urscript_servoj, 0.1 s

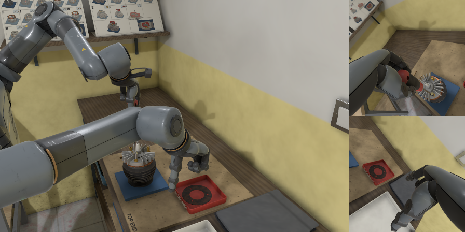R joints 108 114 -107 129 94 -46 16, 517 -341 283, 0 1 -100, 94 35 0, 71, tips 17 -13 122, 29 105 124, 6 43 74, -13 40 66. L joints 129 37 -96 107 109 -101 147, 489 -14 351, -1 0 -100, -48 -88 0, 30, tips 17 -24 123, 26 -71 125, 6 -70 124, -13 -40 66. Torso joints 720. Base. Camera 223 -862 738, 40 81 -43, 89 -45 -2
servoj([1.8871, 1.9817, -1.8739, 2.2456, 1.6431, -0.8100, 0.2780]) # right
rq_move(68) # right
set_thumb([0.017, -0.013, 0.122]) # right
set_index([0.029, 0.105, 0.124]) # right
set_middle([0.006, 0.043, 0.074]) # right
set_ring([-0.013, 0.040, 0.066]) # right
servoj([2.2536, 0.6414, -1.6781, 1.8605, 1.8997, -1.7646, 2.5570]) # left
rq_move(175) # left
set_thumb([0.017, -0.024, 0.123]) # left
set_index([0.026, -0.071, 0.125]) # left
set_middle([0.006, -0.070, 0.124]) # left
set_ring([-0.013, -0.040, 0.066]) # left
set_torso([0.720])
set_base([0.000, 0.000, 0.0000])

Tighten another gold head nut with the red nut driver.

servoj([1.8878, 1.9777, -1.8727, 2.2493, 1.6369, -0.8112, 0.2885]) # right
set_middle([0.006, 0.043, 0.075]) # right
servoj([2.2730, 0.6957, -1.6954, 1.9414, 1.8385, -1.6909, 2.4471]) # left
rq_move(225) # left
set_thumb([0.018, -0.039, 0.119]) # left
set_index([0.025, -0.064, 0.123]) # left
set_middle([0.006, -0.064, 0.122]) # left
set_ring([-0.013, -0.040, 0.064]) # left
set_base([0.000, 0.000, -0.0002])
